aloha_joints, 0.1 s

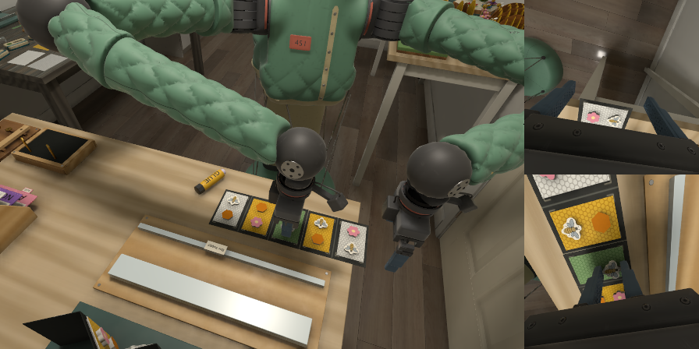R joints 108 35 -112 109 -80 75 -5, 729 -89 34, 0 0 -100, 97 -26 0, 28. L joints 94 40 -93 105 92 -88 -41, 766 122 43, 0 0 -100, 96 -27 0, 110. Torso joints 542. Camera 1097 -152 585, -68 0 -73, -2 100 3
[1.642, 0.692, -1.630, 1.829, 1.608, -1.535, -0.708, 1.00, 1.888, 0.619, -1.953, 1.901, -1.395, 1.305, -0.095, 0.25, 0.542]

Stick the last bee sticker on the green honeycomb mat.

[1.642, 0.692, -1.630, 1.829, 1.608, -1.536, -0.708, 1.00, 1.879, 0.617, -1.964, 1.901, -1.406, 1.291, -0.092, 0.15, 0.542]
